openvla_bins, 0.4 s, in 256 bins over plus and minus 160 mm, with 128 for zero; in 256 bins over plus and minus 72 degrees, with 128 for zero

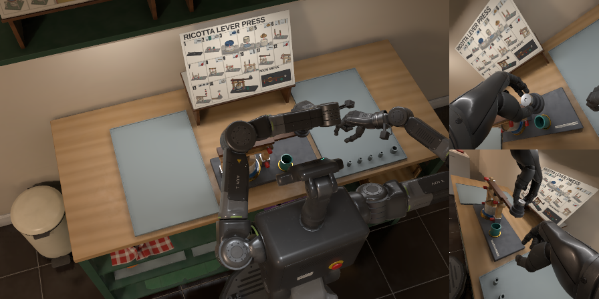R 426 -48 1816, -37 57 73, -82 -57 4, 15, tips 15 26 124, 15 69 125, 7 43 74, -10 41 66, -22 39 60. L 280 -94 1774, -5 52 85, 45 77 -45, 29, tips 15 -25 124, 24 -69 125, 6 -69 125, -10 -40 66, -22 -39 59. Base. Camera 1708, 1 -51 -86

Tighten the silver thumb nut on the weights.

128 128 128 128 128 128 40 128 128 128 128 128 128 128 128 128 128 128 128 128 128 128 129 129 128 126 141 150 64 128 129 128 128 129 128 129 132 128 128 128 128 128 128 128 128 128 128
